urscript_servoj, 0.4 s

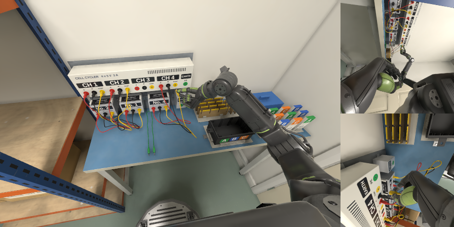R joints 42 39 -33 110 59 -75 168, 554 -127 221, 62 76 -18, 0 -23 -97, 0, tips 14 36 124, 16 58 126, 7 45 62, -10 43 56, -22 42 51. L joints -45 13 12 76 145 -104 -17, 70 212 48, -6 -75 66, -96 22 15, 10, tips 15 -34 125, 21 -59 126, 4 -59 126, -13 -60 122, -28 -62 109. Torso joints 444. Base. Head -9 49. Camera 97 -12 610, 65 -10 -75, -15 -99 0
servoj([0.7253, 0.6817, -0.5704, 1.9118, 1.0366, -1.3160, 2.9320]) # right
rq_move(255) # right
set_thumb([0.014, 0.036, 0.124]) # right
set_index([0.016, 0.058, 0.126]) # right
set_middle([0.007, 0.045, 0.062]) # right
set_ring([-0.010, 0.043, 0.056]) # right
set_little([-0.022, 0.042, 0.051]) # right
servoj([-0.7814, 0.2200, 0.2156, 1.3279, 2.5252, -1.8231, -0.3014]) # left
rq_move(228) # left
set_thumb([0.015, -0.034, 0.125]) # left
set_index([0.021, -0.059, 0.126]) # left
set_middle([0.004, -0.059, 0.126]) # left
set_ring([-0.013, -0.060, 0.122]) # left
set_little([-0.028, -0.062, 0.109]) # left
set_torso([0.444])
set_base([0.000, 0.000, 0.0000])
set_head([-0.1493, 0.8485])

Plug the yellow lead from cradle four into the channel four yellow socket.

servoj([0.7593, 0.6538, -0.5916, 1.8433, 1.0259, -1.2923, 2.9312]) # right
set_thumb([0.016, 0.045, 0.122]) # right
set_index([0.017, 0.047, 0.123]) # right
set_little([-0.021, 0.041, 0.051]) # right
servoj([-0.7795, 0.2200, 0.2150, 1.3240, 2.5245, -1.8249, -0.3032]) # left
rq_move(229) # left
set_little([-0.028, -0.061, 0.109]) # left
set_base([0.000, 0.000, -0.0001])
